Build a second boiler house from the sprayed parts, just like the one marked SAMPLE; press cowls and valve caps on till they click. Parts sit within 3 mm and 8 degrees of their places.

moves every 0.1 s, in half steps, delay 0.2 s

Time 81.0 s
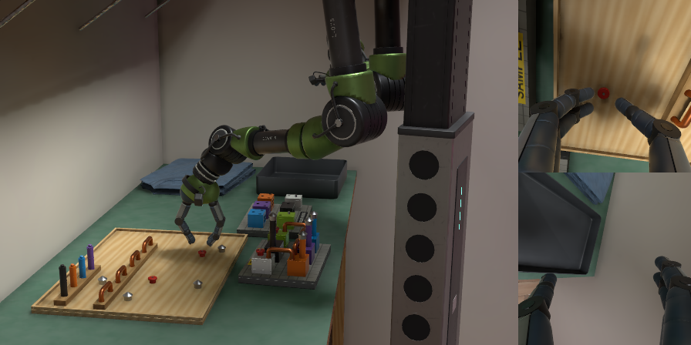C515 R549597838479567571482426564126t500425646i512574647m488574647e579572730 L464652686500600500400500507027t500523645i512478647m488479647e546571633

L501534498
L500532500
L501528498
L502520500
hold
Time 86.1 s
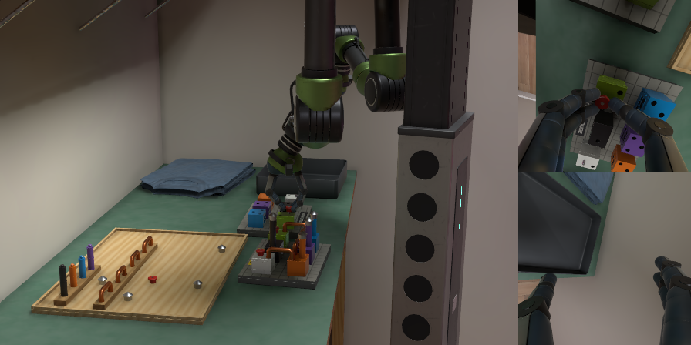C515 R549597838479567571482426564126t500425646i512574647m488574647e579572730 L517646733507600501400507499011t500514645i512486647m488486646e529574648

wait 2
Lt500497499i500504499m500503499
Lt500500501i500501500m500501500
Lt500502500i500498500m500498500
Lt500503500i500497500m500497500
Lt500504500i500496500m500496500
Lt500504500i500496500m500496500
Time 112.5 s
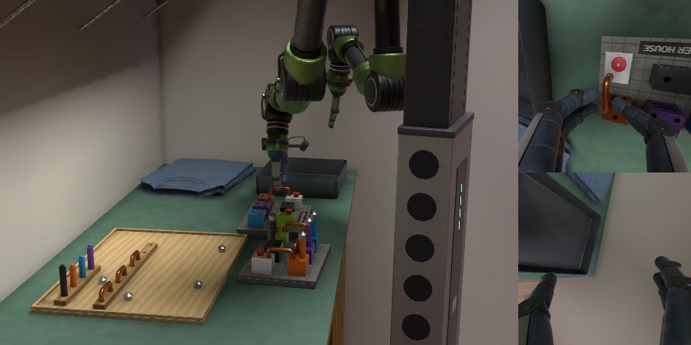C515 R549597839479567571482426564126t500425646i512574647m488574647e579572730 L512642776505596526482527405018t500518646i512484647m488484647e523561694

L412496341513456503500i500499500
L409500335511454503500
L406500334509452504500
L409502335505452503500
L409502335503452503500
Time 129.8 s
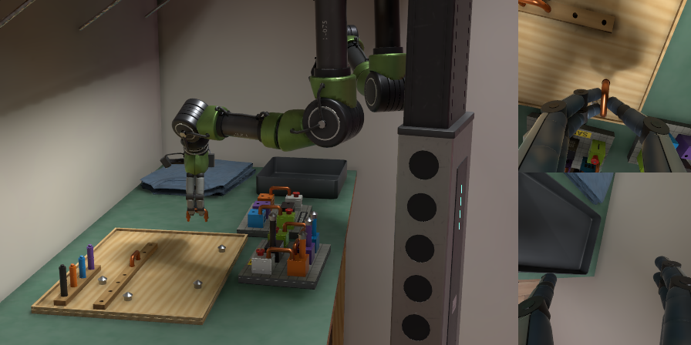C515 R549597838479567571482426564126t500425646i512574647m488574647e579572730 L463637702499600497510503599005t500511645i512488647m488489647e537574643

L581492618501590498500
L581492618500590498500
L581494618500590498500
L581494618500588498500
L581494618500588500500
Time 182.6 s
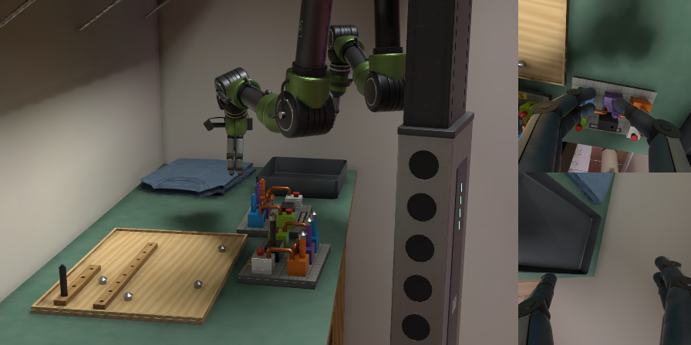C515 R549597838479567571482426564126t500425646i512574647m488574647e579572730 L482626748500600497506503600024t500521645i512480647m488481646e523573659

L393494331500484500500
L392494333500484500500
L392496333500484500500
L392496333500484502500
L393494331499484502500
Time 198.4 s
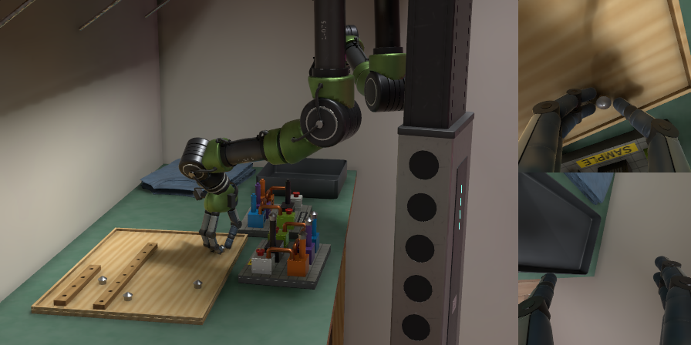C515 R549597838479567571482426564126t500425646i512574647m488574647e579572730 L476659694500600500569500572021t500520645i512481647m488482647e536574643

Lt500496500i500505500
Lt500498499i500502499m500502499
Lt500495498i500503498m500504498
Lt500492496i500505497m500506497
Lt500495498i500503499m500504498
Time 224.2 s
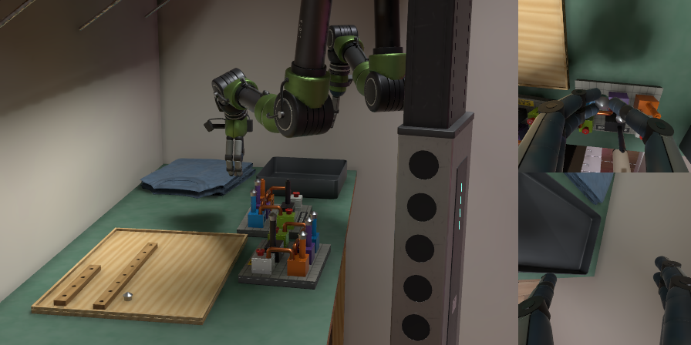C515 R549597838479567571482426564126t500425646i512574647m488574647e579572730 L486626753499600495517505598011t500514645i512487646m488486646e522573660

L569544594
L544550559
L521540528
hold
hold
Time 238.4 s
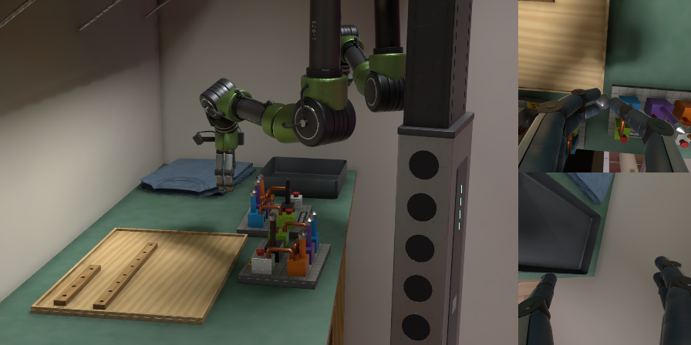C515 R549597838479567571482426564126t500425646i512574647m488574647e579572730 L481629727500600496518504598011t500514645i512487646m488486646e532574644

L645474618
L640488605502498500500
L628504589502498500500
L596522562
L564534540
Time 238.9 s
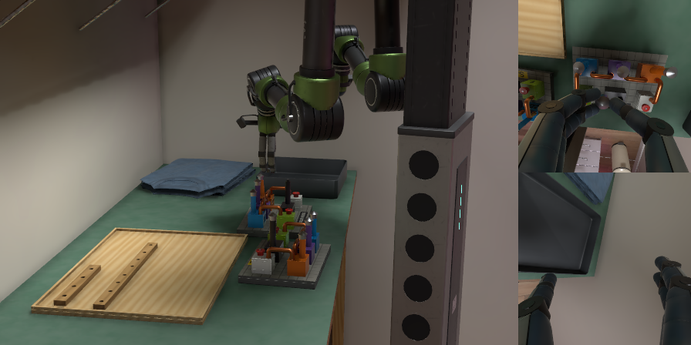C515 R549597838479567571482426564126t500425646i512574647m488574647e579572730 L508624750499600495517505598011t500514645i512487646m488486646e528574651

L534528518
L514518507
hold
hold
L501500498
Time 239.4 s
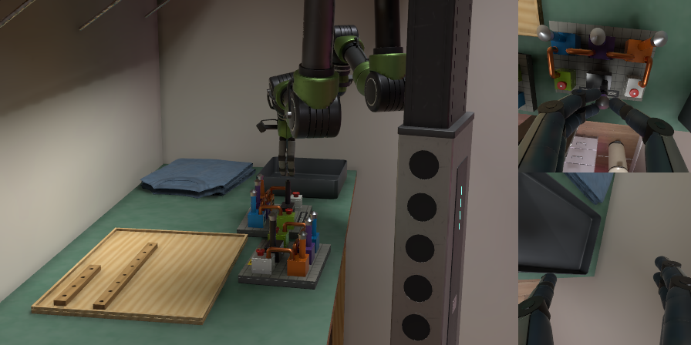C515 R549597838479567571482426564126t500425646i512574647m488574647e579572730 L518629757499600496516505599011t500514645i512487646m488486646e528573657

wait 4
L501498496
hold
hold
hold
L501502496
L499506496
L499510496
L499512496
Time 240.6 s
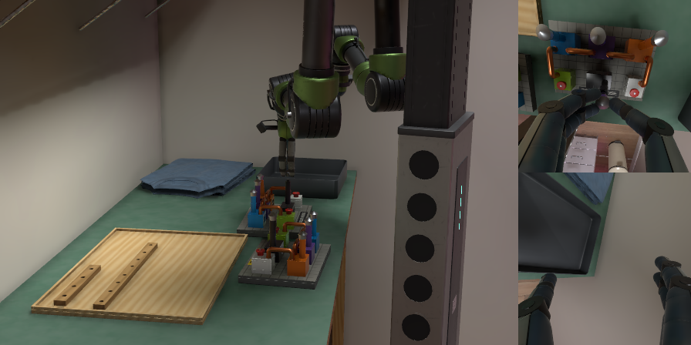C515 R549597838479567571482426564126t500425646i512574647m488574647e579572730 L518629757500600496516504599011t500514645i512487646m488486646e528573657

L501514496
L501516498
L501512498
hold
L501502498
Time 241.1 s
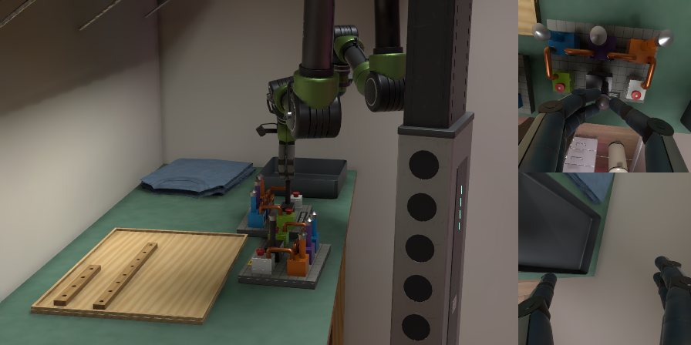C515 R549597838479567571482426564126t500425646i512574647m488574647e579572730 L518631757500600496516504599011t500514645i512487646m488486646e528573656

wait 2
Lt500497499i500503499m500503499
Lt500501500i500501500m500500501
Lt500502500i500498500m500498500
Lt500503500i500497500m500497500
Lt500503500i500496500m500496500
Lt500503500i500496500m500496500
Lm500497500
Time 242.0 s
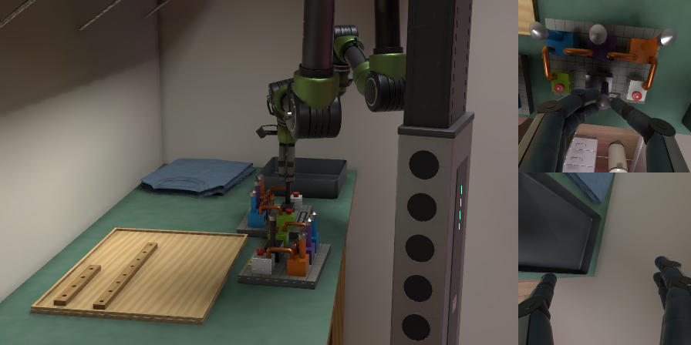C515 R549597838479567571482426564126t500425646i512574647m488574647e579572730 L518632757500600496516504599014t500516645i512486646m488485647e528573656

Lt500502500i500498500
L502490500m500498500
L502476501m500499500
L502468510502500500500
L505472521506500500500
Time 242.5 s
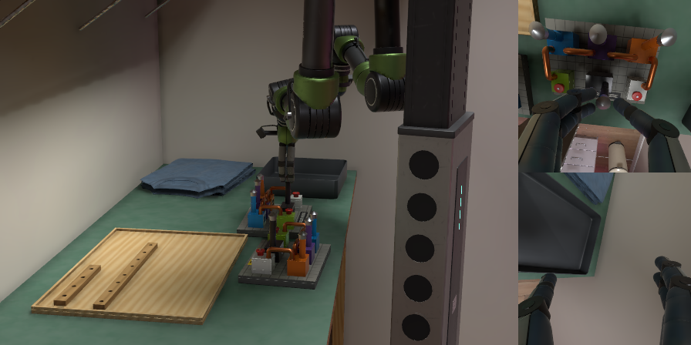C515 R549597838479567571482426564126t500425646i512574647m488574647e579572730 L518632757500600496516504599023t500520645i512481646m488481647e528573656

L506482523508500500500
L505494519
L502506508
L502516500
L500520494
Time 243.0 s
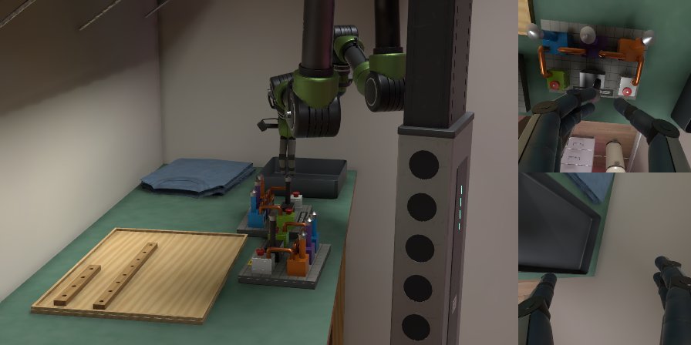C515 R549597838479567571482426564126t500425646i512574647m488574647e579572730 L519628761500600499516501599023t500521645i512481646m488480647e528573658

L501524487i500499501
L500524485
Li500496502m500497501
Li500494503
Li500493504m500494503
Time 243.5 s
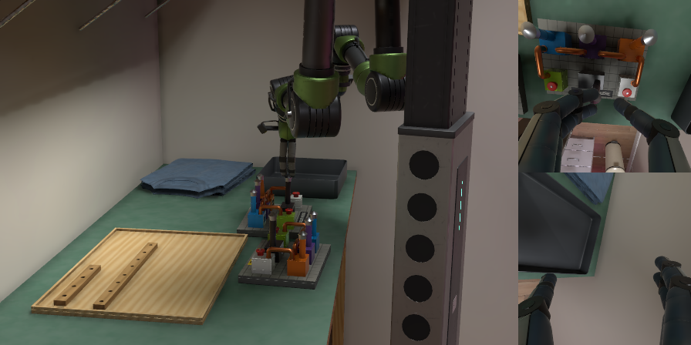C515 R549597838479567571482426564126t500425646i512574647m488574647e579572730 L519630760499600500516500599019t500521645i512485644m488484645e528573658

Li500491504m500493503
Li500490505m500492504
Li500489505m500491504
L500516494i500489505m500491504
L501512496i500489505m500491504
L501508498i500489504m500491503
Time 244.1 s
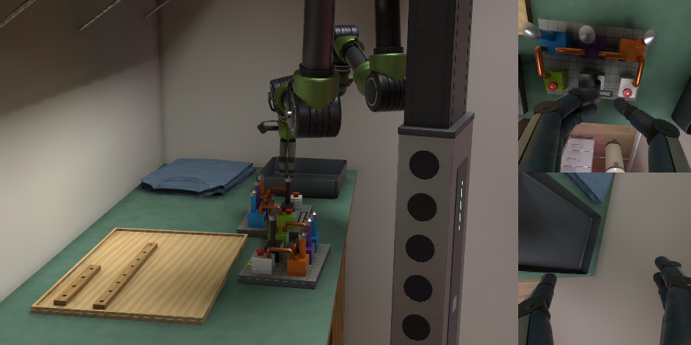C515 R549597838479567571482426564126t500425646i512574647m488574647e579572730 L519630760499600500516500599020t500521645i512484645m488483645e528573657

L502504500i500489504
L502494500m500493502
L500482500
L489470507499502496500m500499501
L473454523497506495500i500501499m500503499
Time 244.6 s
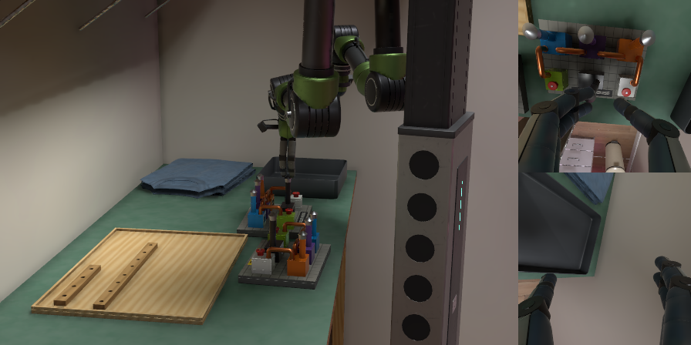C515 R549597838479567571482426564126t500425646i512574647m488574647e579572730 L519629761499600499516501599028t500521645i512476648m488475648e528573658

L449458544491512490500t500503501i500504498m500504498
L427474564486516487500i500505498m500504498
L412498578482520484500i500504498
L409518581482520484500t500501500
L424532567484518487500
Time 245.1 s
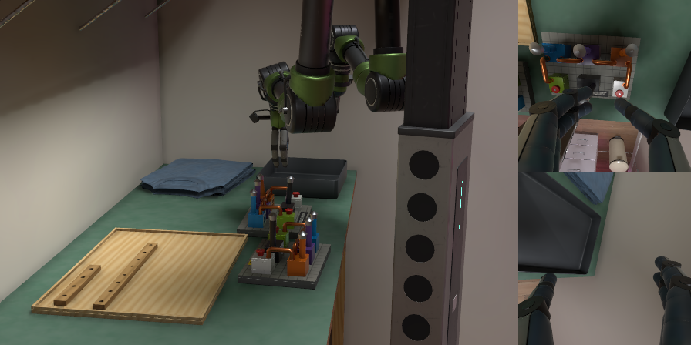C515 R549597838479567571482426564126t500425646i512574647m488574647e579572730 L513623766504600495521504598029t500522646i512475648m488477647e525572667

L447538544490512492500
L470532522495508495500
L487520507
hold
hold
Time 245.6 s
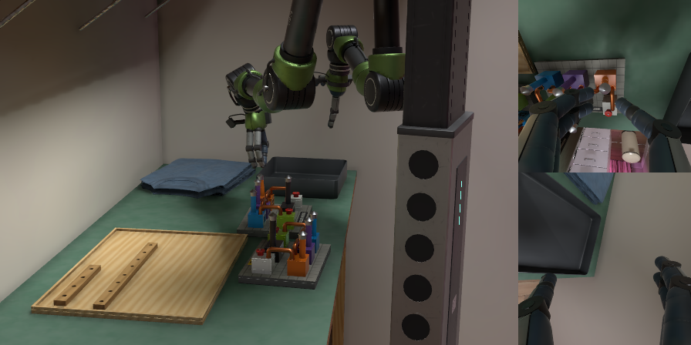C515 R549597839479567571482426564126t500425646i512574647m488574647e579572730 L499628778511598484532512594029t500523646i512478647m488478647e515563688

hold
hold
hold
hold
hold
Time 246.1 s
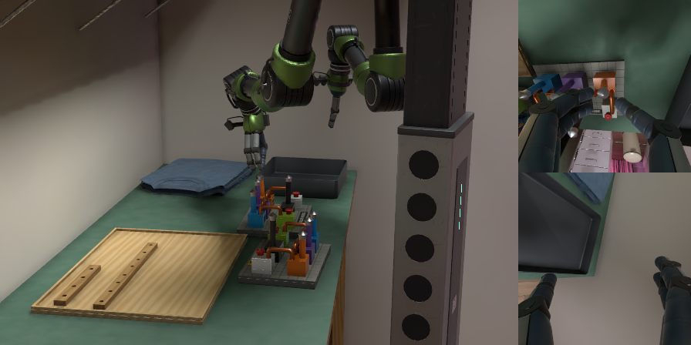C515 R549597838479567571482426564126t500425646i512574647m488574647e579572730 L499630779511598484533511594029t500523646i512478647m488478647e515562690

L504510493502500501500
L506522490505500503500
L505532488
L506534490
L504530491
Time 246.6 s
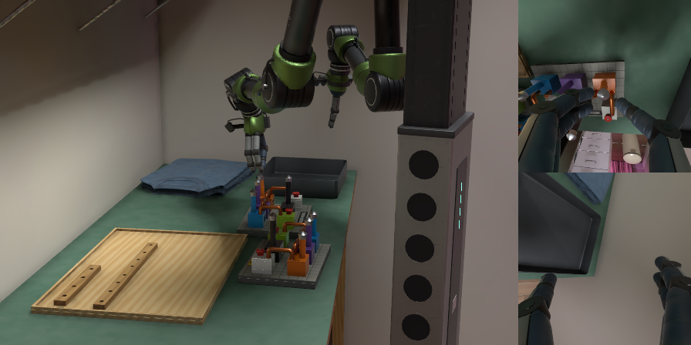C515 R549597838479567571482426564126t500425646i512574647m488574647e579572730 L499631778510598485532511594029t500523646i512478647m488478647e515563689

L502524493
hold
hold
L501502498
hold
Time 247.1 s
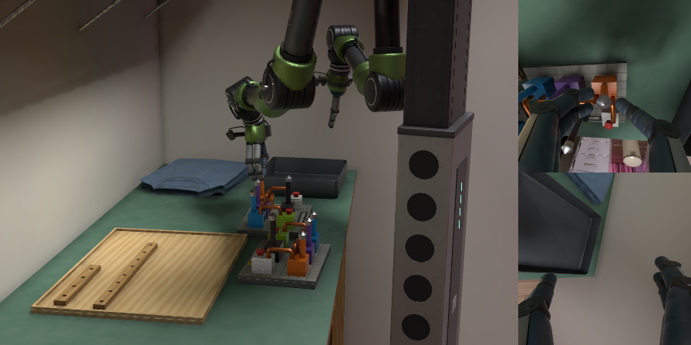C515 R549597838479567571482426564126t500425646i512574647m488574647e579572730 L499637777510599486532510594029t500523646i512478647m488478647e516563688

hold
L501498498
Lt500495500i500504500m500505500
Li500505500m500506500
Lt500495500i500505500m500506500
Lt500495500i500505500m500506500
Lt500495500i500505500m500505500
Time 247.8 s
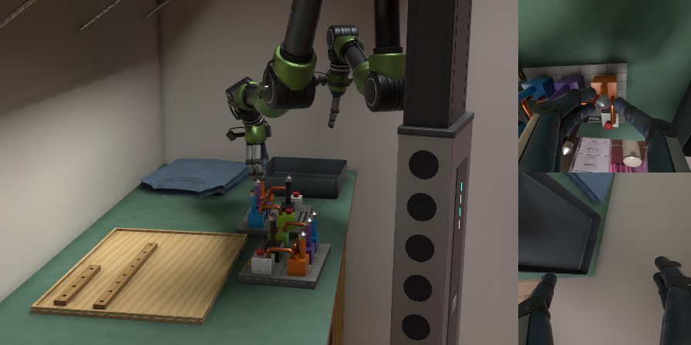C515 R549597838479567571482426564126t500425646i512574647m488574647e579572730 L499637777510599486532510594023t500520646i512480647m488481647e516563688

Lt500497499i500502499m500503499
Lt500494498i500504499m500505498
Lt500494497i500504498
Lt500494498i500505499m500505498
L503498495505500503500m500505498
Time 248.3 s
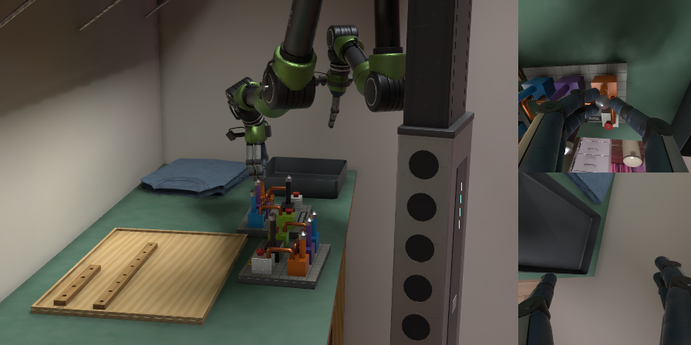C515 R549597838479567571482426564126t500425646i512574647m488574647e579572730 L499637777510599486532510594013t500515645i512485646m488486647e516563688

L504496493508500506500m500506498
L508496490513500509500i500505498
L509494487517500512500t500494498
L511494485517500512500
L509494487517500512500
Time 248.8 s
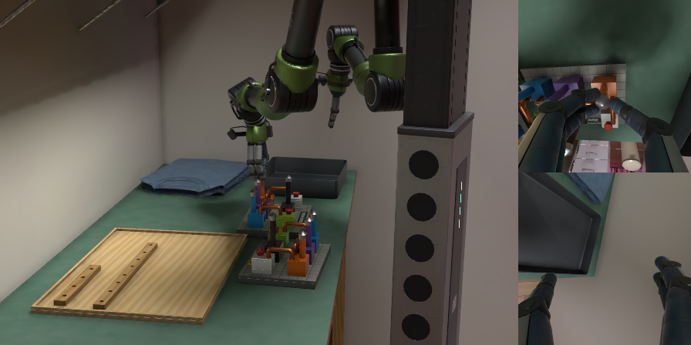C515 R549597839479567571482426564126t500425646i512574647m488574647e579572730 L500637777507599490532507594011t500515645i512486646m488487646e517565685

L508494490513500509500
L504496493
L503498495505500503500
hold
hold
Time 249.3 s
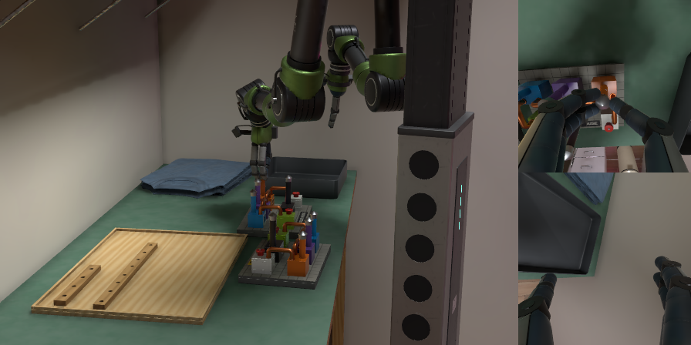C515 R549597838479567571482426564126t500425646i512574647m488574647e579572730 L501636775500600499532501595011t500515645i512486646m488487646e520569677

hold
L501500496
L501504496
hold
L500506498t500495498i500503499m500504499
Lt500498500i500501500m500501500
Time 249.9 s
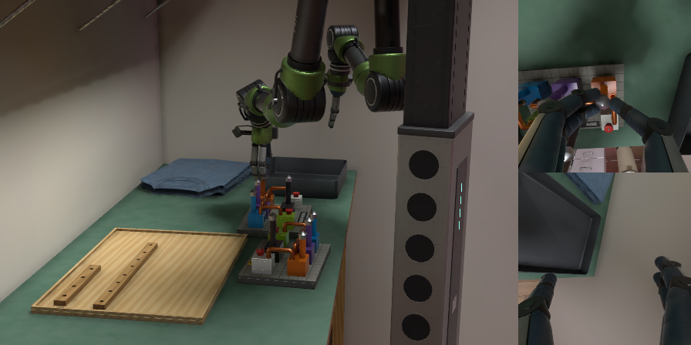C515 R549597838479567571482426564126t500425646i512574647m488574647e579572730 L501636775500600500532500595011t500515645i512486646m488487646e521569676

Lt500501500i500499500m500499500
Lt500502500i500498500m500498500
Lt500503500i500497500m500497500
Lt500504500i500496500m500496500
Lt500505500i500495500m500494500
